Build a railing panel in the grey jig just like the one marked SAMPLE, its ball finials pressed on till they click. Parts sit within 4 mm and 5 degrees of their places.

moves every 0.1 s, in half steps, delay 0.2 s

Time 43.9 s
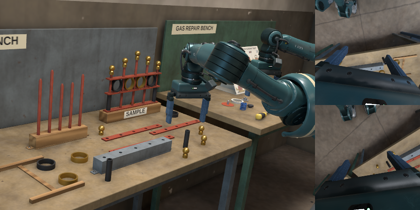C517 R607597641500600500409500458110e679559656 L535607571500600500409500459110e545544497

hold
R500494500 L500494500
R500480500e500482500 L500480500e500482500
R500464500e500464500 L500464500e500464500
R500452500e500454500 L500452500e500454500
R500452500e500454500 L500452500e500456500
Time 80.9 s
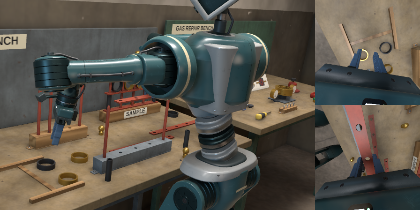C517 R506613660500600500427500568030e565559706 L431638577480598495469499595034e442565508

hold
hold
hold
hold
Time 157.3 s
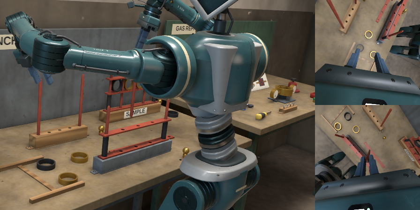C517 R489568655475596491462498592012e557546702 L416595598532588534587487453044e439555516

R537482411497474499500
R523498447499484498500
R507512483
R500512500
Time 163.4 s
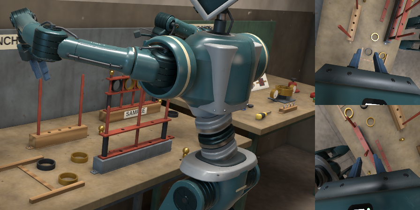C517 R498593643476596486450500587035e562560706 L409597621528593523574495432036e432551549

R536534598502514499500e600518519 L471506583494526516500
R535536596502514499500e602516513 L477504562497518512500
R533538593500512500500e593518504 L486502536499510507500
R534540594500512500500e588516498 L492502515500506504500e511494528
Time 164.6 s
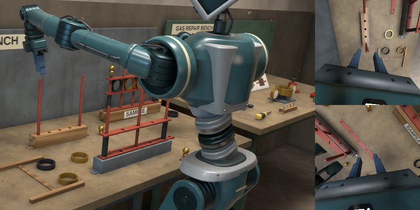C517 R522617704475596493475500597035e612568705 L402598644518597513554501416036e439551579

R534542594500510500500
R534542594502510499500
R533542593502512499500
R533540593500512500500
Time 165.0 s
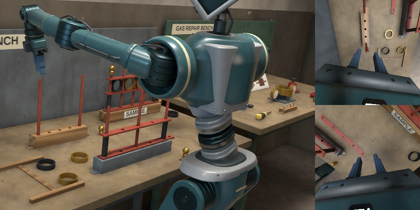C517 R530626724475597495483500598035e616570704 L402598644518597513554501416036e439551579

R534540594500510500500
R533538593503510501500
R532534585502510499500e480508505
R526526572502508499500e475504508
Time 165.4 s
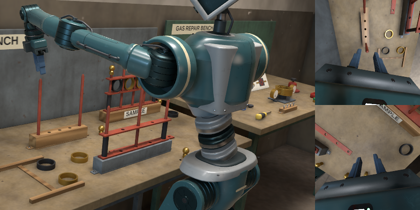C517 R538635744475597497490501600035e614572704 L402598644518597513554501416036e439551579

R514514542
R504506513
R500500500500502500500
hold
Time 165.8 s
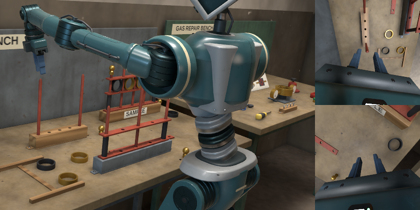C517 R543640756475597499495500600035e610573705 L402599644518597513554501416036e439551579

L500504500
L500522500
L502540499
L500550500500498500500
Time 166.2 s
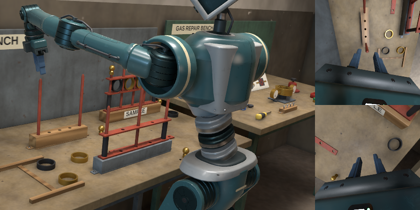C517 R543640756475597499496500600035e610573705 L402599644518597513554501416036e439551579

L499548498
L500540500
L500528500
L501516502
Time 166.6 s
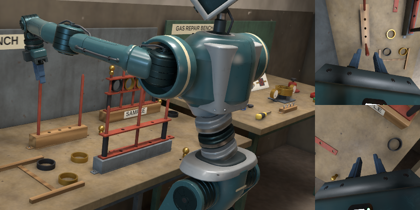C517 R543640756475597499496500600035e610573705 L402609644518597513555501416036e438556577

L500504500
hold
hold
hold
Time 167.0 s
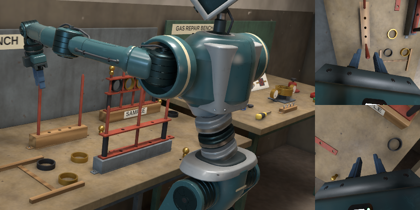C517 R543640756475597499496500600035e610573705 L402612644518597513555501416036e437557577

L500500500500500500464
hold
hold
hold
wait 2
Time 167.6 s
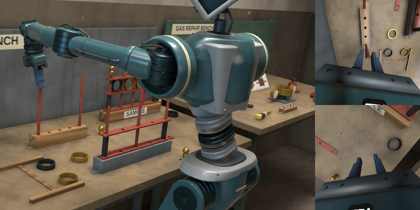C517 R543640756475597499496500600035e610573705 L402612644518597513555501416012e437557577

hold
hold
L500470500
L500440500
R500500500 L503424501
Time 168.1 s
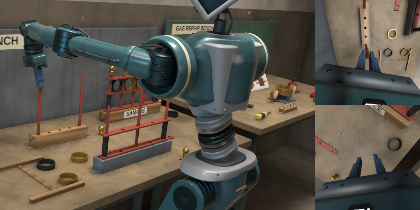C517 R543640756475597499496500600035e610573705 L402612644518597513555501416011e438556577

L508428498500502500500
L529434491500504500500
L554438483502506499500
L576444479502508499500
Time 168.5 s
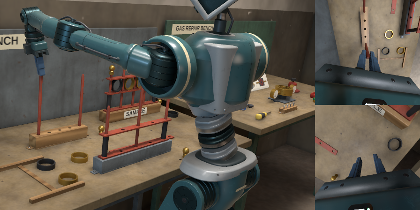C517 R543640756475597499496500600035e610573705 L403597644518598513554501416011e438549575

L591448476500508500500
L600454477499510498500
L601456476499510498500
L604460477499510498500
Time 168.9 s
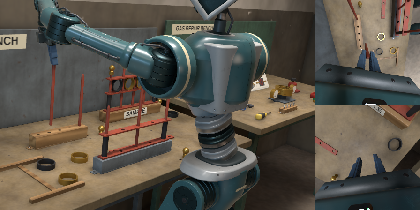C517 R543640756475597499496500600035e610573705 L420585638518598512549502413011e435542561

L606464480500510500500e505474469
L607466482500510500500e507474477
L607470482499510498500e507476483
L607474482501510497500
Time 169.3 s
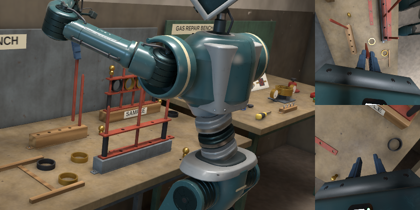C517 R543640756475597499496500600035e610573705 L442577633519598510542501409011e436537554

L609480481502510499500
L609486477500510500500
L607492473499508498500
L598498473499506498500e508480503
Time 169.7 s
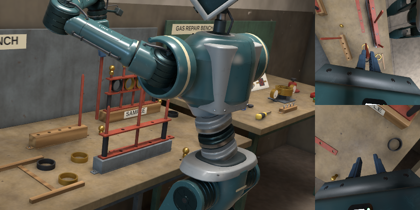C517 R543640756475597499496500600035e610573705 L465573628519598509535502406011e437534552

L581502475499506498500e508482503
L548510484
L518516496
L501512502
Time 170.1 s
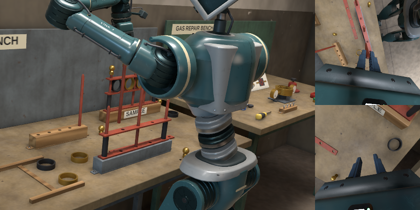C517 R543640756475597499496500600035e610573705 L484573622520598507531501405011e438531553

L500504500500500500500
L500500500
hold
hold
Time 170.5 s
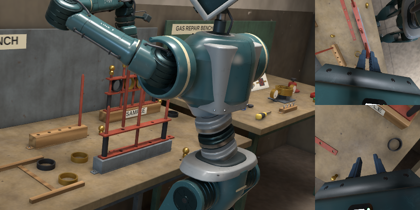C517 R543640756475597499496500600035e610573705 L484575622520598507531501405011e438531553

hold
hold
L501506502
L501512502
L501514502
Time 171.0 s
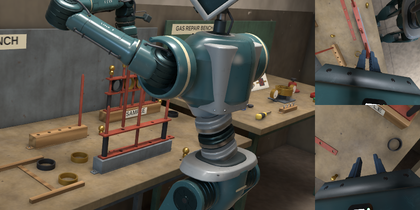C517 R543640756475597499496500600035e610573705 L484576622520598507531501405011e438532553

L501510502
L500510500
L500510500
L500506500
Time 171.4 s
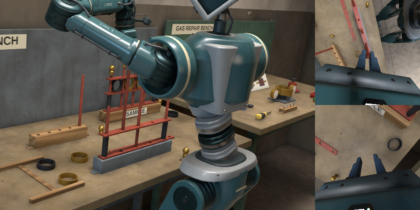C517 R543640756475597499496500600035e610573705 L484578623520598507531501405011e437533553

hold
hold
L500524500
L500550500
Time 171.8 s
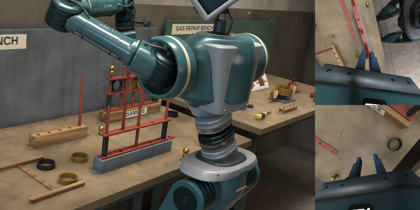C517 R543640756475597499496500600035e610573705 L484579623520598507531501405011e437533554

L500562500
L499562498e492522502
L501558497e495518503
L502548499
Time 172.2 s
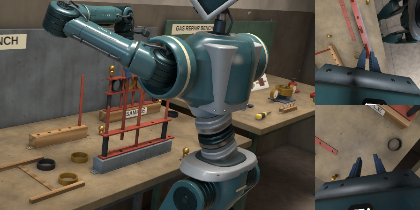C517 R543640756475597499496500600035e610573705 L484592623520598507531501405011e435538554

L500534500
L500522500
L500518500
L500516500
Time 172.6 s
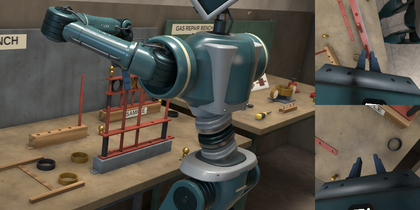C517 R543640756475597499496500600035e610573705 L484600623521598507531501405011e435542555

L500510500
hold
hold
hold
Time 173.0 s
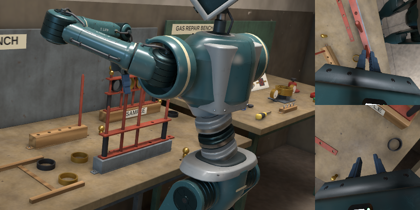C517 R543640756475597499496500600035e610573705 L484603623520598507531501405011e434543555

L500514500
L500530500
L500536500
L500530500
L500524500
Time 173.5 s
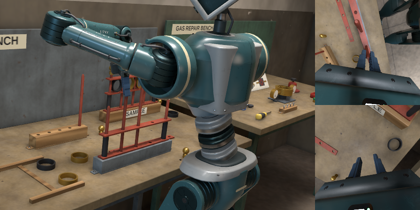C517 R543640756475597499496500600035e610573705 L484607623520598507531501405011e434545556

L500518500
hold
L500502500
hold
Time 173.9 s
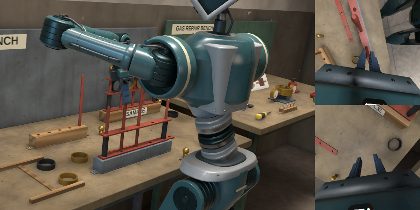C517 R543640756475597499496500600035e610573705 L484612623520598507531501405011e433547557

hold
L500500500500500500523
hold
hold
hold
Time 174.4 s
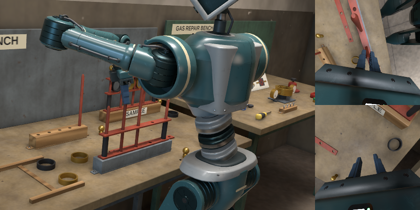C517 R543640756475597499496500600035e610573705 L484612623520598507531501405021e433547557

hold
hold
hold
hold
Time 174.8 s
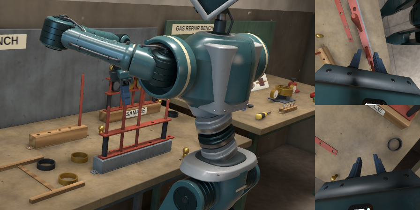C517 R543640756475597499496500600035e610573705 L484612623520598507531501405034e433547557

hold
L500472500e502484495
L500446500e505470491
L495440507500496500500e505470493
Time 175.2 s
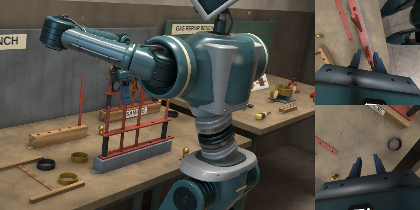C517 R543640756475597499496500600035e610573705 L484610623521598507531500405034e434546556

L488448517500490500500e506476499
L471456541500482500500e506480513
L454464562500474500500e508484525
L441474575500470500500e508490536
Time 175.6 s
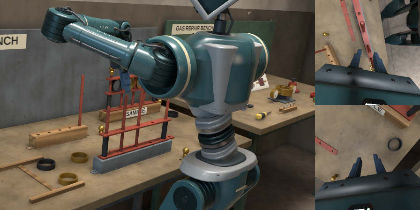C517 R543640756475597499496500600035e610573705 L481598627520598509538501408034e435541556

L437484581500470500500e507496543
L433492583500470500500e510496548
L431498582500468500500e512502552
L430500580501470502500
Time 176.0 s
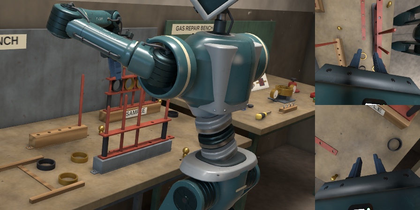C517 R543639756475597499496500600035e610573705 L469594644519597513557500418034e437539566

L430504580501470502500
L427508579501470502500
L426512578501472502500
L425514576501472502500
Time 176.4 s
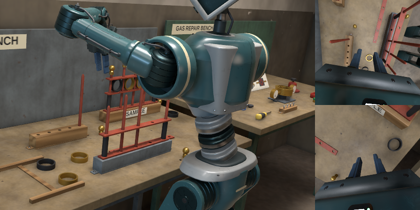C517 R543640756475597499496500600035e610573705 L454594662516597516574499433034e441541578

L426516573501472502500
L438516561501474502500
L454514547503480501500
L471508527503488501500
